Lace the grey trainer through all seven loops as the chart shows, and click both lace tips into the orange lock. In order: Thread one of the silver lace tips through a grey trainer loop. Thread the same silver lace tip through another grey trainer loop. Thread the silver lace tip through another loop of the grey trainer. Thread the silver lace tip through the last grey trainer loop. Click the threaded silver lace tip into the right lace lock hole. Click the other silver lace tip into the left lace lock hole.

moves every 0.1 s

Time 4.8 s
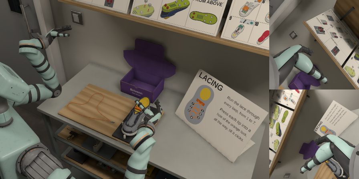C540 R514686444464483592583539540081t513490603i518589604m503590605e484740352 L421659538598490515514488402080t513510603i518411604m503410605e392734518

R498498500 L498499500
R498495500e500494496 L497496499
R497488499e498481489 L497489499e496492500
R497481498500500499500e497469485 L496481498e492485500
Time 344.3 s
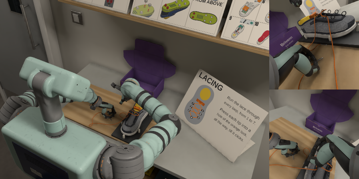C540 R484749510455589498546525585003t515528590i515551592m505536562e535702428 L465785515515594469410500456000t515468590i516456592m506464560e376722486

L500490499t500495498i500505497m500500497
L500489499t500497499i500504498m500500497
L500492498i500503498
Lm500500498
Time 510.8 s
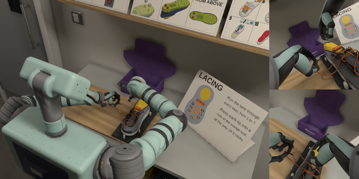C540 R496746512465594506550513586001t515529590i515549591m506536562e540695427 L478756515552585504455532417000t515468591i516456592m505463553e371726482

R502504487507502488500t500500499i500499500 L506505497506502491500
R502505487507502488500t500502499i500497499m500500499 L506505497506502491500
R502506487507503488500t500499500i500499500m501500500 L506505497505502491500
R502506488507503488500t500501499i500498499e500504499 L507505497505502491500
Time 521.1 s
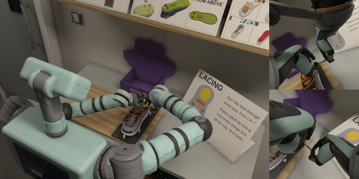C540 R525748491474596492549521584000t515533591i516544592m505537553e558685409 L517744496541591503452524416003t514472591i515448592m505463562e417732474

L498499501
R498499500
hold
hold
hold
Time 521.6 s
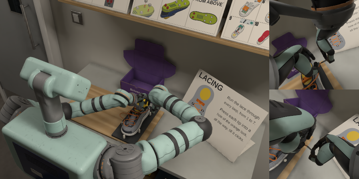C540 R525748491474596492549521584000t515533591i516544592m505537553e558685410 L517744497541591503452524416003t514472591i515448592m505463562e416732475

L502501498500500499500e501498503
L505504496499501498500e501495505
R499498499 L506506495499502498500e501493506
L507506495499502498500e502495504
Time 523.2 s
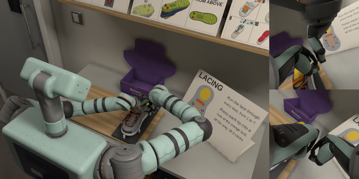C540 R525748491474596492549521584000t515533591i516544592m505537553e558685409 L522748494545590499450524417000t515468591i516455592m505463562e417730476

Lm500500498
Lt501495498i501505498m500500497
hold
Lt500495498m500500497
Li500505497
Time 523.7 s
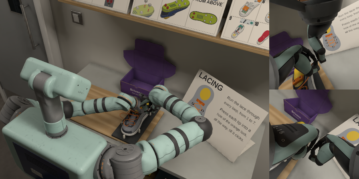C540 R525748491474596492549521584000t515533591i516544592m505537553e558685409 L522748494545590499450524417000t515468590i517456592m505463559e417730476

Lm500500497
Rt501505497i501495497
Rt500502499i500498499
Rt500499500i500501500 Lm500500498
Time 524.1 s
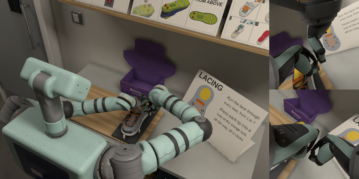C540 R525748491474596492549521584000t515533591i516544592m505537553e558685409 L522748494545590499450524417000t515468590i516456592m505463556e417730476

Rt500498500
Rt500498500i500502500
Rt500497500i500503500 Lm500499498
Rt500495500i499507500m500500501
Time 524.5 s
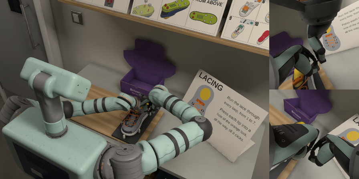C540 R525748491474596492549521584000t515531591i516546592m505537553e558685409 L522748494545590499450524417000t515468590i516456592m505463554e417730476

Rt500497500i499505500m500500505
Rm500500506
Rm500500505
R499498499m500500504
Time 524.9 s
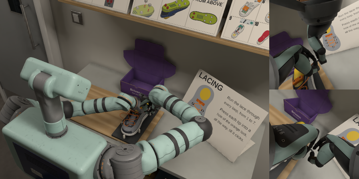C540 R525748491474596492549521584004t515528591i515551592m505537558e558685409 L522748494545590499450524417000t515468590i516456592m505462553e417730476

R503497497m500499503
R507495495m500499503
R509494493m500500502
R510494493
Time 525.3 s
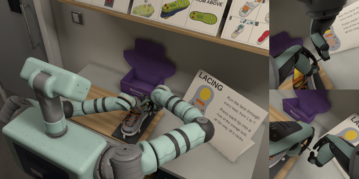C540 R528747489474596492550520584003t515528591i515551592m505536562e560684407 L522748494545590499450524417000t515468590i516456592m505462553e417730476

R506496496
hold
R499498499
hold
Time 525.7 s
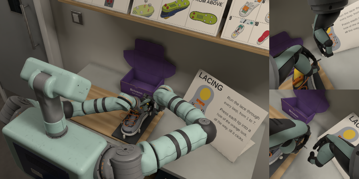C540 R530746489474596492549521584003t515528591i515551592m505536562e561684406 L522748494545590499450524417000t515468590i516456592m505462553e417730476

hold
R498499503502500502500 L497497501505504500500
R498500507504500504500 L496496502510508500500
R499501509505500504500 L495496503511510500500
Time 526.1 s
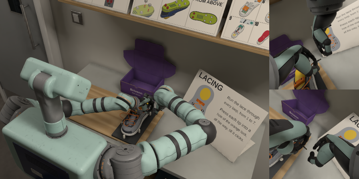C540 R530746490471596494549520585003t515528591i515551592m505536562e561685405 L521747495544590503445530422000t515468590i516456592m505462553e415729478

R499501509505501504500 L495496504511510500500
R498500508505501505500 L495496504511510500500
R498501508505500505500 L496496503511510500500
R498501508505500505500 L496496502510510500500
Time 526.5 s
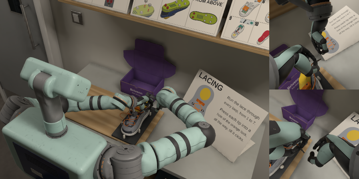C540 R529747495464593501548517586003t515528591i515551592m505536562e561688405 L520746497545589512434542437000t515468590i516456592m505462553e411726482

R499500508505501505500 L495496503510510499500
R499501508505500504500 L495497503511510499500
R498501508505500504500 L496496503511510500500
R498500507505501504500 L496496503511510500500
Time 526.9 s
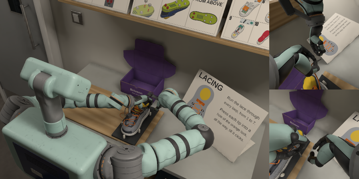C540 R529748499458590508547515587003t515528591i515551592m505536562e560692405 L518745498548586519426551456000t515468590i516456592m505462553e406723486

R499500506505501504500 L495497503511510500500e492487510
R499500506504500504500 L495497503511510500500
R498500506504500504500 L496497503511510500500
R499501506504500503500 L496498503510510500500
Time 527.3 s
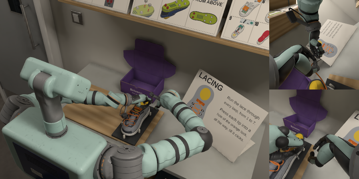C540 R528749502452587514547512588003t515528591i515551592m505536562e559695405 L517745500551582526421556477000t515468590i516456592m505462553e402718490

R499500505503500503500 L495497503510510500500
R498499504502500502500 L496497502511510500500
R499499503502501502500 L496498502511510500500
R499499502502501502500 L496499502511510500500
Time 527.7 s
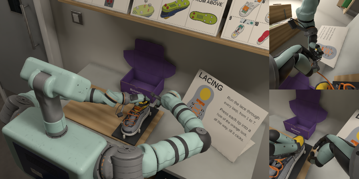C540 R528749505449584517547511588003t515528591i515551592m505536562e559697406 L516744502555577531419558500000t515468590i516456592m505462553e400714492

L496499502511509500500
R499499499501500500500 L496499501511509500500
L496499501510510500500
L496499502510510500500
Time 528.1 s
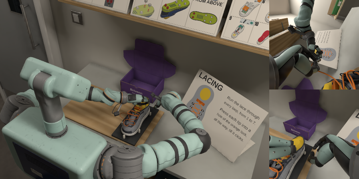C540 R528750505448584518547510588003t515528591i515551592m505536562e559698405 L514744503559572536420557518000t515468590i516456592m505462553e398711494

L496499501511510500500
L496499501511510500500
L496499501511510500500
L496499501511510500500
